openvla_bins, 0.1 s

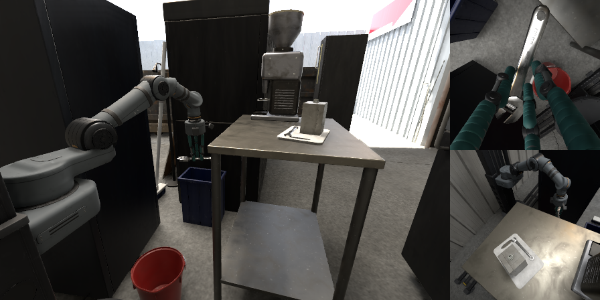R -146 38 1107, 2 92 38, 94 11 -33, 33. Base. Camera 1101, 0 -95 -32

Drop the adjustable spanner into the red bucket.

122 133 127 129 119 126 0 128 128 128
